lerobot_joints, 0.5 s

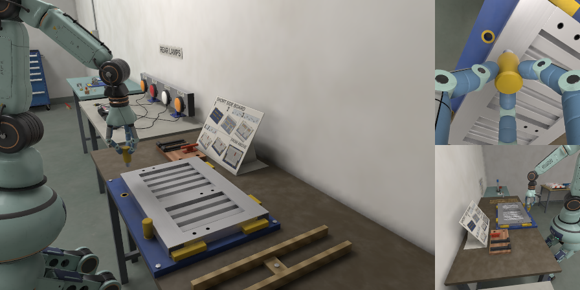R joints 43 -8 131 11 49 -36, 219 -200 949, 2 1 -100, 97 -24 1, 22, tips 0 -18 147, 17 10 146, -16 10 147. Torso joints 181. Base. Camera -241 -1129 1347, 64 68 -37, 72 -69 -1
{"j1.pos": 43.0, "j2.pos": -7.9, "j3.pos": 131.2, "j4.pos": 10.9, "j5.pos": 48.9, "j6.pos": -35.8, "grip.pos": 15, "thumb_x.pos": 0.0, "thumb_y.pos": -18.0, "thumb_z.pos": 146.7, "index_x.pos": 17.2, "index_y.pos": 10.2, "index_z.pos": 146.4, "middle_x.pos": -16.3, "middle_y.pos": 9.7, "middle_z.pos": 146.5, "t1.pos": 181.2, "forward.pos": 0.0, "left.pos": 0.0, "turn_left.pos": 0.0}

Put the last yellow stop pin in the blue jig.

{"j1.pos": 47.8, "j2.pos": -2.6, "j3.pos": 139.1, "j4.pos": 14.1, "j5.pos": 36.3, "j6.pos": -44.7, "grip.pos": 5, "thumb_x.pos": 0.0, "thumb_y.pos": -4.2, "thumb_z.pos": 140.2, "index_x.pos": 1.2, "index_y.pos": -0.8, "index_z.pos": 137.4, "middle_x.pos": -0.3, "middle_y.pos": 0.7, "middle_z.pos": 137.5, "t1.pos": 181.2, "forward.pos": 0.1, "left.pos": -0.1, "turn_left.pos": 0.0}
